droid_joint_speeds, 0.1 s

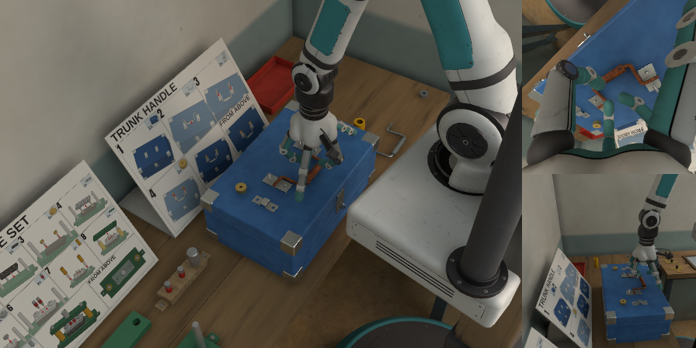R joints -5 22 140 0 18 -4, 390 28 198, 0 0 -100, 99 15 0, 30, tips 0 -22 132, 113 -36 129, 14 19 132, -14 18 132, -112 -36 130. Torso joints 860. Base. Camera -197 744 1213, 48 -45 -75, -73 -68 -5

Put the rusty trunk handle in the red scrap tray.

[0.00, 0.00, 0.00, 0.00, 0.00, 0.00, 0.81, 0.000, 0.000, 0.000, 0.000, 0.000, 0.000, 0.000, 0.000, 0.000, 0.000, 0.000, 0.000, 0.000, 0.000, 0.000, 0.000, 0.000, 0.000, 0.00]
